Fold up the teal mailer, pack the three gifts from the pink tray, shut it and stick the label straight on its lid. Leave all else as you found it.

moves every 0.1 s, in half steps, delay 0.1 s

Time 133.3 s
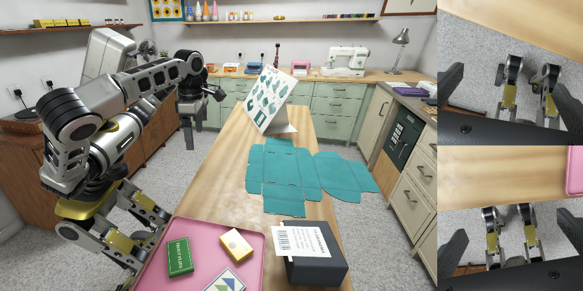C530 R482581395500600500487500401110e431541346 L481602462500600500487500401110e451560526

hold
R500496500 L500496500
R500486500e500486500 L500486500e500486500
R500472500e500470500 L500472500e500470500
R500460500e500460500 L500460500e500460500
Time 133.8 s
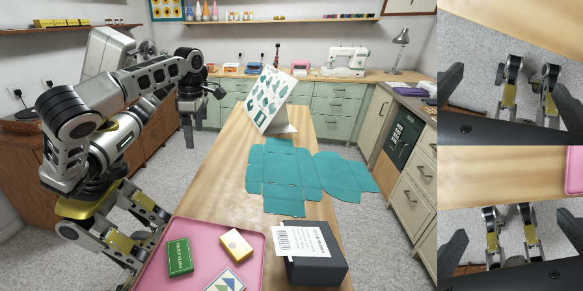C530 R482579395500600500487500401110e431540346 L481600462500600500487500401110e451559526

R500452500e500458503 L500452500e499458499
R500452500e500458503 L500452500e500458497
R500454500e500458500 L500454500e501458499
R500458500e500458500 L500458500e500458500
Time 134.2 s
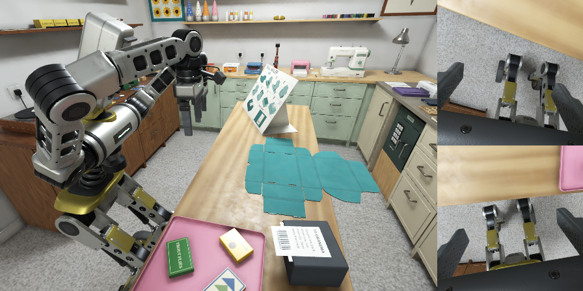C530 R482569395500600500487500401110e431531346 L481590462500600500487500401110e451550526

R500460500e500460500 L500460500e500458500
R500460500e500460500 L500460500e500460500
R500460500e500460500 L500460500e500460500
R500462500e500460500 L500462500e500460500
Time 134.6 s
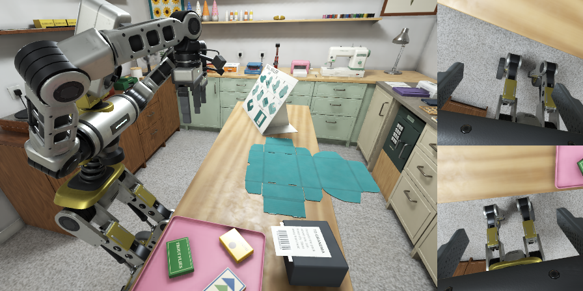C530 R482560395500600500487500401110e431522346 L481581462500600500487500401110e451541526

R500460500e500460500 L500462500e500460500
R500460500e500460500 L500460500e500460500
R500460500e500460500 L500460500e500460500
R500464500e501460499 L500462500e500460500
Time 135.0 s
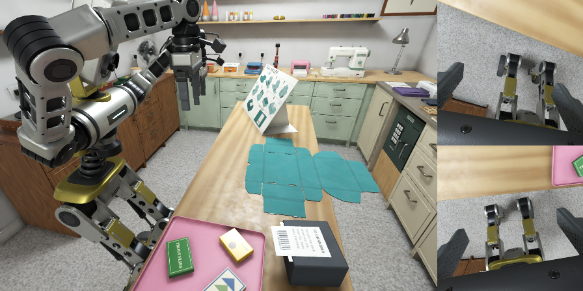C530 R482551395500600500487500401110e431513346 L481572462500600500487500401110e451532526

R500472500e502460496 L500472500e501462501
R500484500e502474496 L500484500e500476503
hold
L500500500
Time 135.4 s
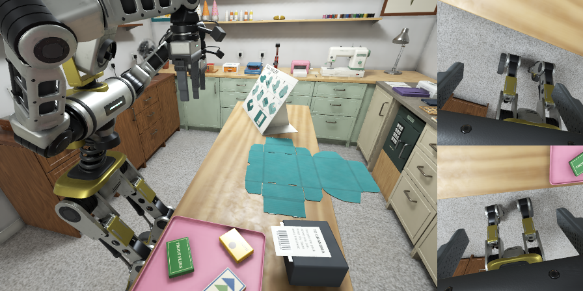C530 R482546395500600500487500401110e431505346 L481567462500600500487500401110e451524526

hold
hold
hold
B500500495
B500500484
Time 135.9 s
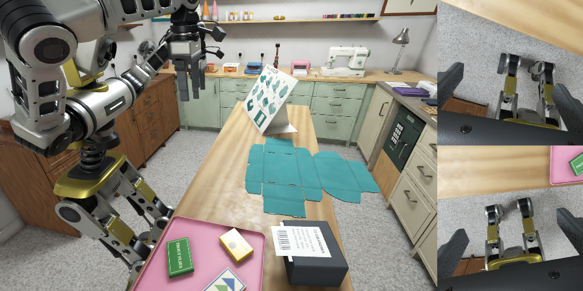C530 R482546395500600500487500401110e431505346 L481567462500600500487500401110e451525526

B500500472
B500500471
B500500483
B507500496
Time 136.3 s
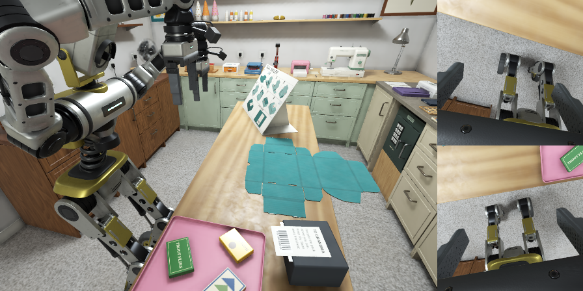C530 R480546388500600500479500402110e426505343 L484567455500600500479500402110e457524522

B521500501
B533500501
B535500500
B525500500
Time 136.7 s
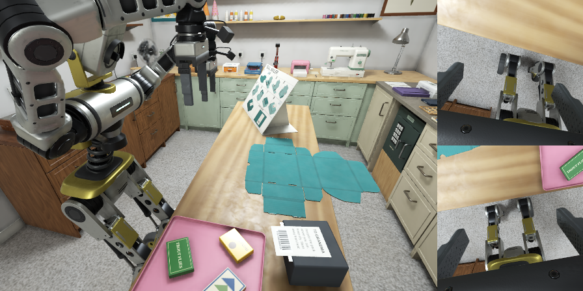C530 R489546386500600500479500402110e433505341 L493567453500600500479500402110e465524520

B509500503
B499500516
B497500533
R501500504 L500500503 B499500543
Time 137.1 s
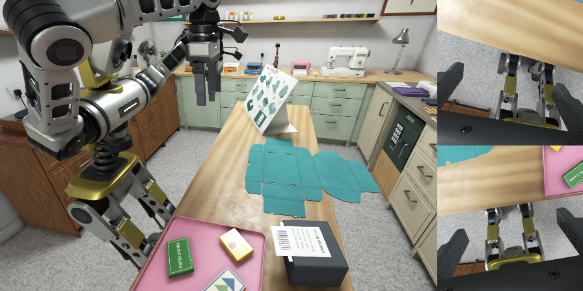C530 R494546388500600500483500402110e441505340 L496567455500600500482500402110e470524520

B500500540
B500500525
hold
R500500494 L500500497
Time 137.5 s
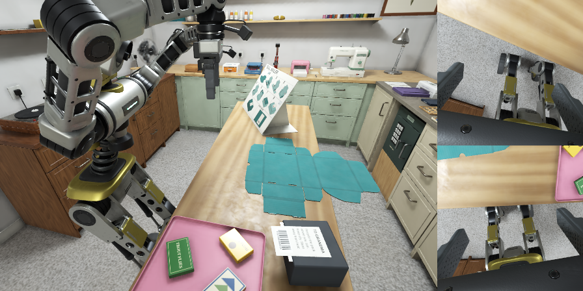C530 R497546398500600500492500400110e449505346 L492567465500600500492500400110e459525527

hold
R500500500
hold
hold
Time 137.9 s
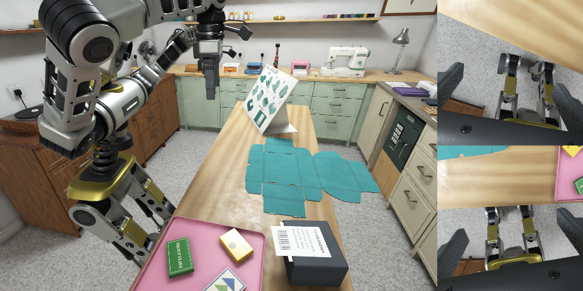C530 R497546397500600500492500400110e449505345 L493567464500600500492500400110e459525527

hold
R498534463503500494460 L514506500496500496460
R497566426506500489460 L528512498492500491460
R497580409510500488460e464538394 L534516496491500487460
R497578412510500488466e461544402 L535514497491498487466
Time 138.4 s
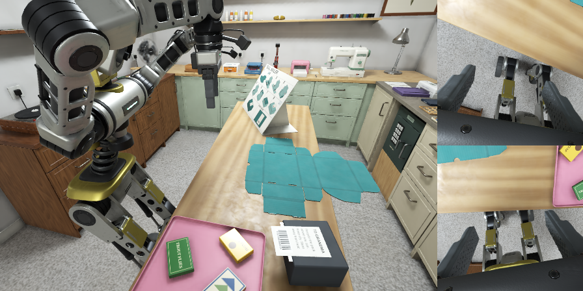C530 R497553390504600502492502400069e447508335 L496568464503600497492497400070e459526528

R496578414508502488500e458552408 L533514500489498488500
R497572418506502489500e459556418 L531514498490500490500
R497544450504500493500 L520508498
R499516484 L506502500497500497500
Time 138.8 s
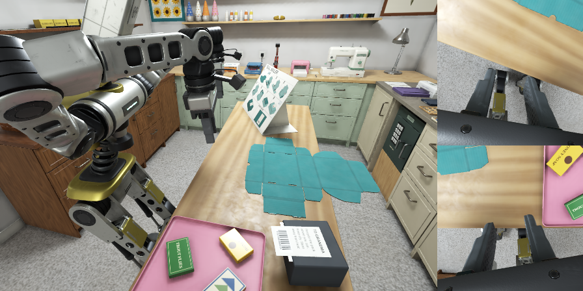C530 R496570371513599509492510401035e437519315 L503571464512599489492490401036e459529530

hold
hold
R542524510499502496528 L547526495502502496528
R584548523497506491500 L592550490502502493500
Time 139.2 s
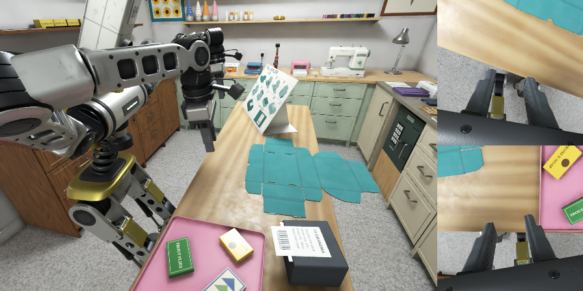C530 R496572369514598509492511401035e436521313 L504572464513598488492489401036e459530531

R605562530496506493500e573500552 L614564490500504492500e549514462
R602560530497506491500e572504556 L612562491500504489500
R599558530498506489500e570514558 L609558491500504489500
R601560529498506489500e570524558 L611560490500504489500
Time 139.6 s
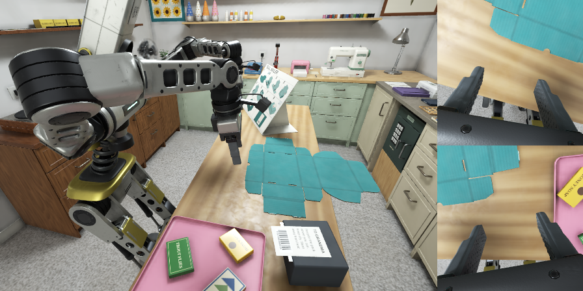C530 R516584374520598506489509401063e451522323 L525584461519598489489491401064e469533523

R604562529498506489500e569532562 L611562490500504489500
R601560529498506489500 L611560490500504489500
R601558529496506490500 L611558490500504489500
R601558529496506490500 L611558490500504489500
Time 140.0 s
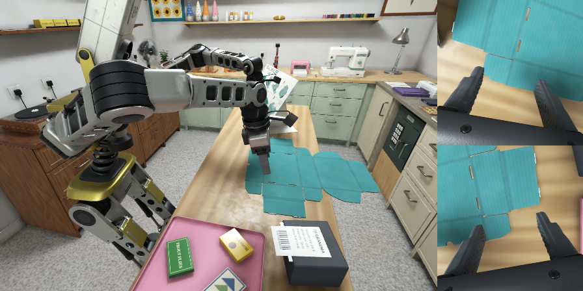C530 R537597380527596503485508401063e466529336 L549597459525596488485492401064e480540512

R594554527498504489500 L602556489500504489500
R585548527499504490500 L594550489500504489500
R563536521499504493500 L570534492
R531518510 L533518497502500496500
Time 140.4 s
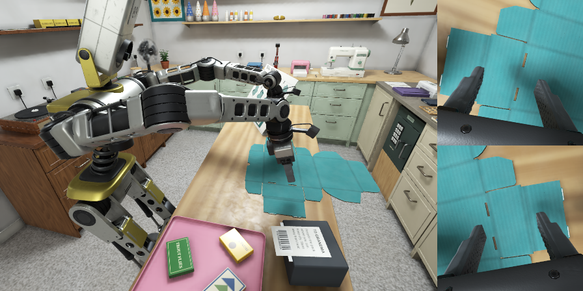C530 R557608386533594500482506402063e478542351 L571608456531594487481493402064e489552495

hold
R499496501500500497500 L500496500500500497500
L503498500
hold
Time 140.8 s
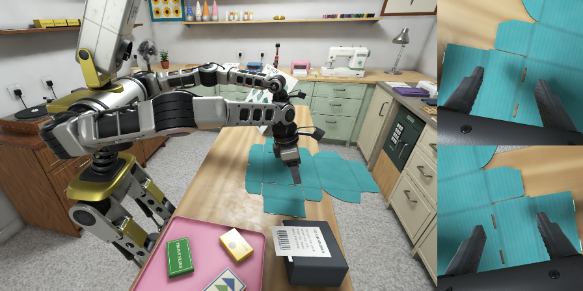C530 R561611387535594499481506402063e479545355 L575611456533594488481494402064e490555491

R501500499
hold
hold
R524528497496502481500 L524528497496500481500
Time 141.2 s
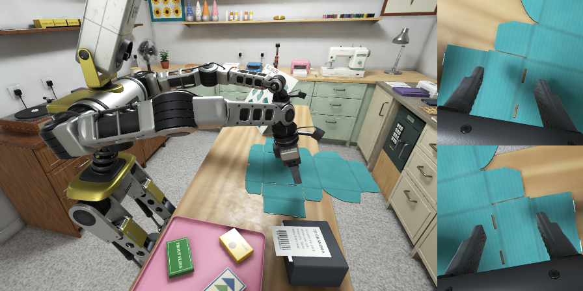C530 R561611387535594499481506402063e479545355 L575611456533594488481494402064e490555490

R547556492493504463500e506530495 L548556493493498463500
R554568493492504459500e509552495 L558570492493498457500
R551562493493502460500e508554500 L554562491493498460500
R534552498497500470500e507552499 L534552490494500470500
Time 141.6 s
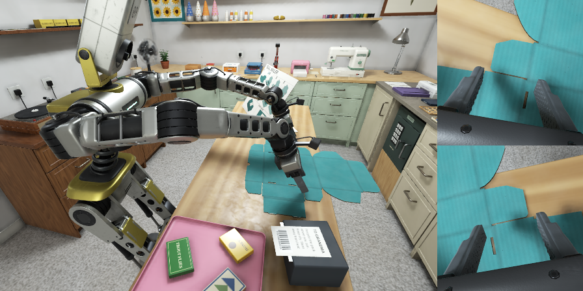C530 R569620385553584494480506402063e480551354 L583620455552584485481494402064e490561493

R517540501498500483500e503542497 L517540495496500484500
R507522499 L506522497499500493500
R503508500 L503508500
hold
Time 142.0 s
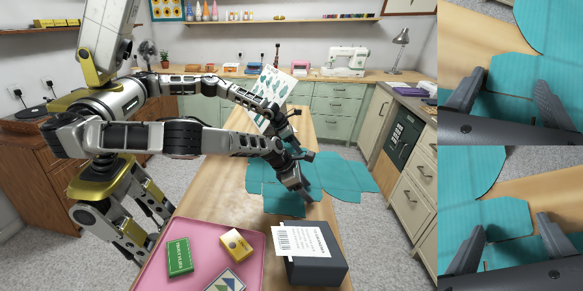C530 R574629385565576492480506402063e481560354 L588629453563576483480494402064e490566492

hold
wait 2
R500504500 L501504499
R500508500 L501506499
L500508500
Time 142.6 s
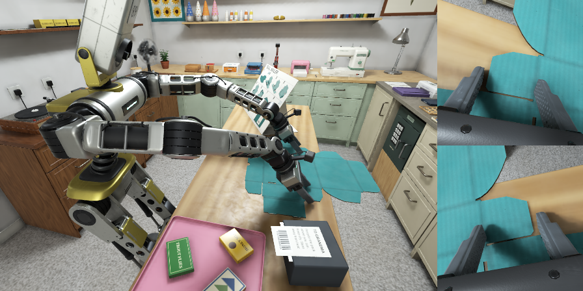C530 R574629385565575492481506402063e481560355 L588629454564575483480494402064e491567492

hold
hold
R504506510 L498506489
R505504520 L498504480
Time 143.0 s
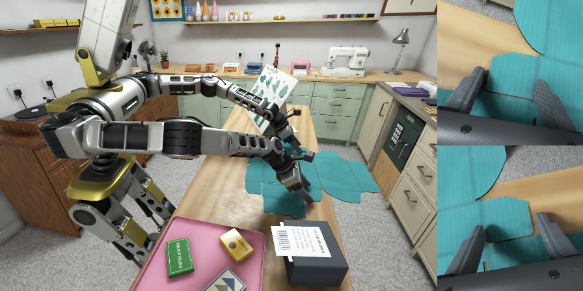C530 R574629385565575491481506402063e481560355 L588629454564575483480495402064e491567492

R504502519503500500500 L496502479
R503498509 L496498487
R501486510507498499500 L496488487493502501500
R502474511509498497500 L498474486490502501500
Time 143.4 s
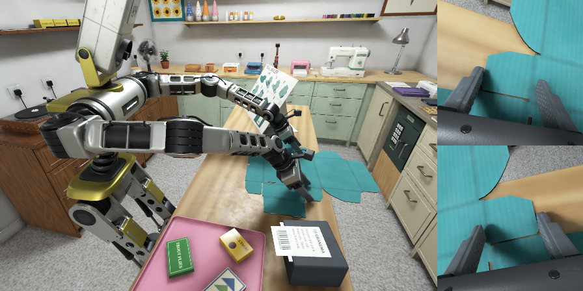C530 R575629386565576490479505402064e482560357 L588629452564575484481496402065e491566491

R502458520509498497500 L496458479489502502500
R502456523510498499500 L497456476490502501500
R498484504506498500500 L499484493496502501500
R495518483499498501500 L504518516503502500500
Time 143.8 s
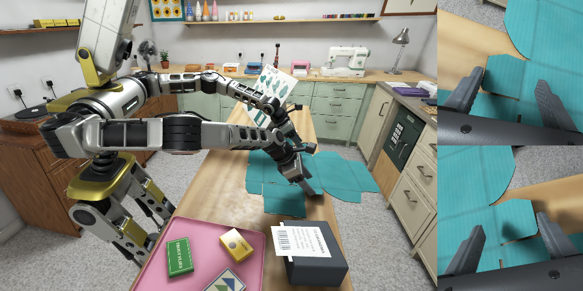C530 R575621388566575494480510403064e481556355 L588621451563575480481490402065e490563493

R496538479496500501500 L504540519506502500500
R499538490494500500500 L500540508504502499500
R503526509 L497526491504500499500
R504508519 L498506483
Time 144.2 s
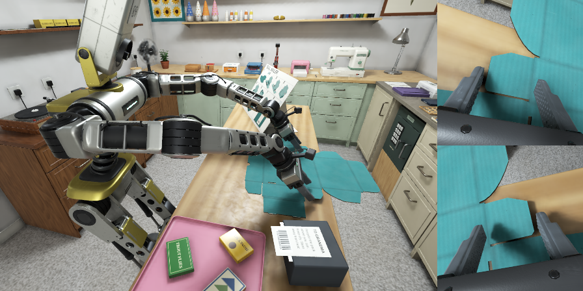C530 R574627385565575492480507402063e481559354 L588628453563575482480493402064e490566492

R504484519 L498484480499500499500
R502470520503500500500 L496472479496502501500
R503464527507498499500 L494466473493502501500
R503466533510498499489 L491466467491502503489
